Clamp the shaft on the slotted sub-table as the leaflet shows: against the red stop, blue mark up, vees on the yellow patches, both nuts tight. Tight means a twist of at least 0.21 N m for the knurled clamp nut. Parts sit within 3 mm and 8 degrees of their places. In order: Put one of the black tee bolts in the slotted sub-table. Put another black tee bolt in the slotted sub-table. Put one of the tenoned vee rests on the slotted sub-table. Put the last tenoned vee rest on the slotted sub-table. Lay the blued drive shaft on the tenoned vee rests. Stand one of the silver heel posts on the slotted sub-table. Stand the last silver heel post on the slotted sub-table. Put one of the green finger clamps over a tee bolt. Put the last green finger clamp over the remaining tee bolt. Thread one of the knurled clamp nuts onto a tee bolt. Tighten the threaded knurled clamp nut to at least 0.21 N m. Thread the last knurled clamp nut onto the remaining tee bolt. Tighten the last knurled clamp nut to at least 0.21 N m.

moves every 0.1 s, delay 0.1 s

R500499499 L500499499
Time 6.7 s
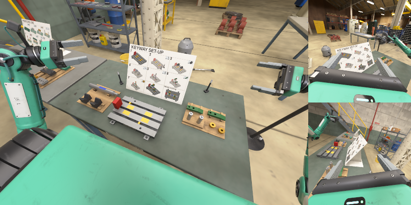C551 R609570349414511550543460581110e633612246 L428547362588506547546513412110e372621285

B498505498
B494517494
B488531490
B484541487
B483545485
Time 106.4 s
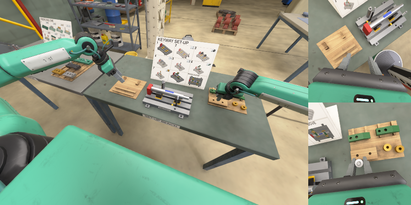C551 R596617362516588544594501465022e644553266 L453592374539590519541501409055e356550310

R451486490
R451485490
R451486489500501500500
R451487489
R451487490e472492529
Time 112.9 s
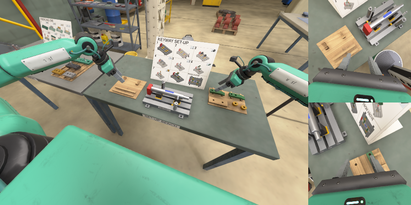C551 R600613377460588526556501583065e640560272 L453592374539590519541501409055e356551310

R528506509500486500500
R522505506500489500500
R515502504501493499500
R508500501500496499500
R503499500
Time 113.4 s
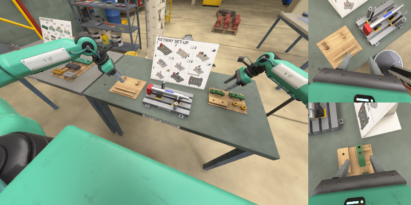C551 R614617382455588516535500594065e633563281 L453592374539590519541501409055e355551310

hold
hold
hold
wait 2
R497507499501500500481
R494515501
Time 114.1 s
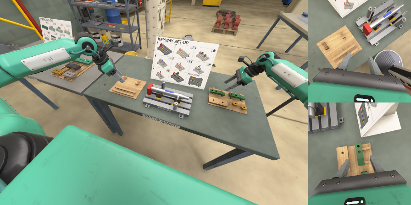C551 R615617383455588516534500594065e632564281 L453592374539590519541501409055e356551310

R491520502500499500500
R490520502
R490519502
R491518501
R492516501
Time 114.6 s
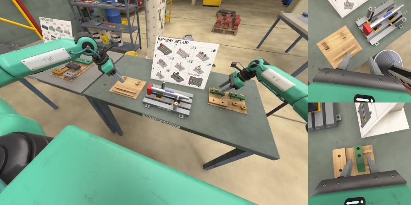C551 R609628384455588515533500594046e629569283 L453592374539590519541501409055e356551310

R492515501
R494511501
R497507500
R499502499
hold
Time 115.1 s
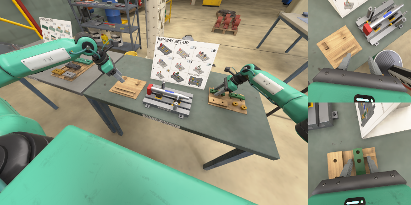C551 R606635385455588516533500594046e627572285 L453592374539590519541501409055e356551310

hold
R500499499500500500460
R500499499500500500460
R500499499500500500460
R500499498500500500472
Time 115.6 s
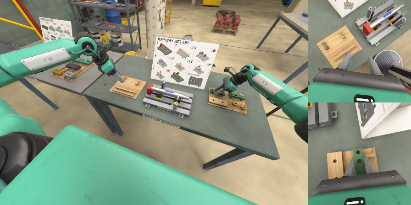C551 R606635386455588515533500594028e627572285 L453592374539590519541501409055e356551310

hold
hold
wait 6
R500494496500501500500
R499488493500502500500
R496483486501506500500
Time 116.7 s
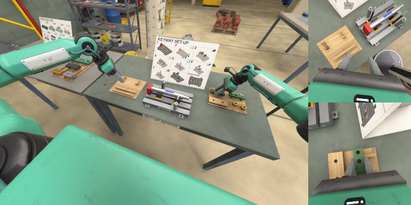C551 R606634384456588516534500594028e628572284 L453592373539590519541501409055e355551310

R491481478501510500500
R485482473500514501500e526486471
R477485473500517501500e522486474
R469486479500518501500
R463485488500518501500
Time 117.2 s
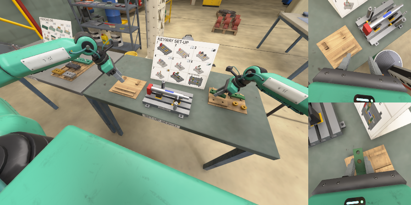C551 R595624373462588529559500581028e642563268 L453591374539590519541501409055e355551310

R461485497499518500500
R459486502499518500500
R459486505500518501500
R459486506501519501500
R460486507500519500500
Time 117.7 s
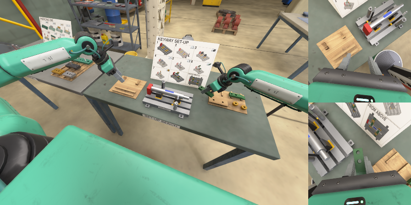C551 R575618374472588538581501558028e640558273 L453591374539590519541501409055e356551310

R459486509500519500500
R460487510500519500500
R460488509500518500500e470488530
R460487508500519500500e468487529
R461486508500519500500e463490530
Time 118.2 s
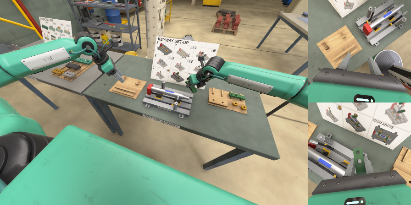C551 R550612380489588546597501522028e623550291 L453592374539590519541501409055e356551310

R461487509501518500500e460492529
R460487509501518500500e458492527
R460488508500519501500e455494526
R462491507500518501500e453495524
R464494507501517500500
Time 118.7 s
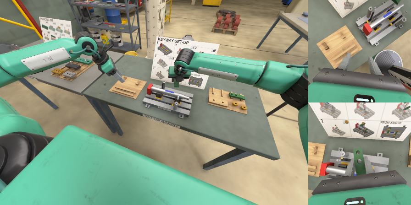C551 R528606385505589546599501487028e600545305 L453592374539590519541501409055e356551310

R467497506501515500500
R472500505500513500500
R478501503500510500500
R486502501501507500500
R493501500501504500500
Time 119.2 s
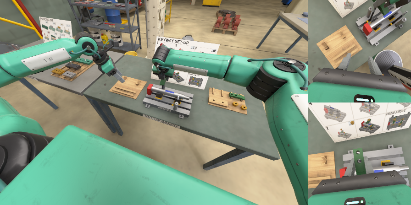C551 R514607388515588544594501465028e582546311 L454592373539590519541501409055e356551310

hold
hold
hold
hold
hold
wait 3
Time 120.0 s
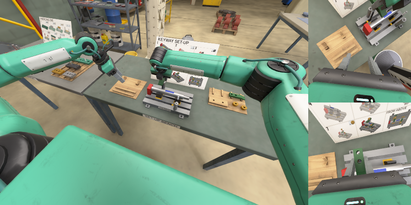C551 R513607389516588544593501464028e580546312 L454592373539590519541501409055e356551310

hold
hold
R501498499
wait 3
R500503499
R500507499
R500508498
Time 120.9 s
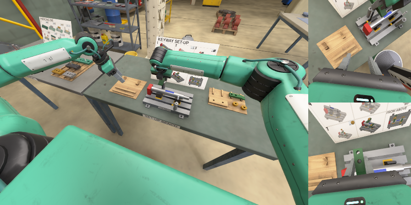C551 R513608389516588544593501464028e580547312 L454592373539590519541501409055e356551310

R500506498
hold
hold
hold
R501504499
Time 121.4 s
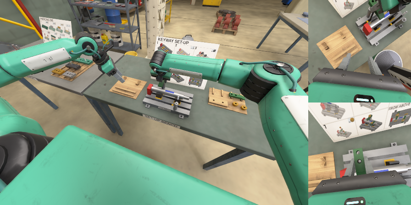C551 R513611389516588544593501464028e580548312 L454592373539590519541501409055e356551310

R501509499
R501509498
R501507498
R500506498
R500504498
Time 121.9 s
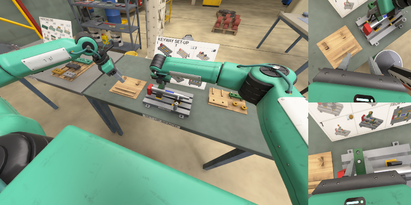C551 R513615389516588544593501464028e580551312 L454592373539590519541501409055e356551310

hold
R501499498
hold
hold
R500499499500500500518
